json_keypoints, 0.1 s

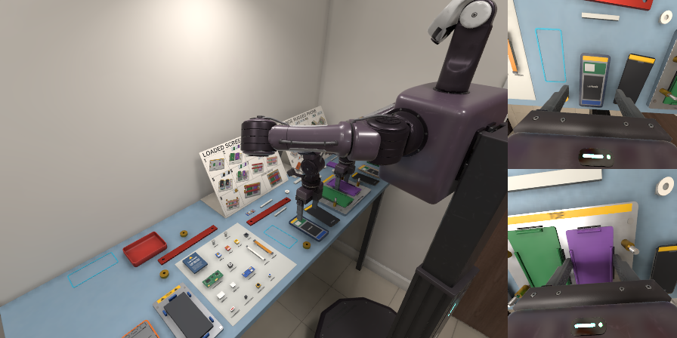R 433 -147 30, 0 0 -100, 20 -98 0, 77. L 321 190 91, 0 0 -100, 19 -98 0, 88. Base. Camera -253 808 774, 72 -47 -51, -55 -84 -1
{"right": {"points": [433.0, -147.4, 149.5, 423.3, -99.8, 29.5, 442.5, -195.1, 29.5]}, "left": {"points": [321.8, 189.7, 211.4, 331.9, 136.7, 91.4, 310.9, 243.0, 91.5]}, "base": [0.0, 0.0, 0.000]}

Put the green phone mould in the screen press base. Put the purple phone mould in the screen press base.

{"right": {"points": [432.8, -147.0, 149.0, 421.5, -92.3, 28.9, 443.9, -202.2, 29.1]}, "left": {"points": [321.8, 189.6, 211.5, 332.0, 136.7, 91.4, 310.9, 242.9, 91.6]}}
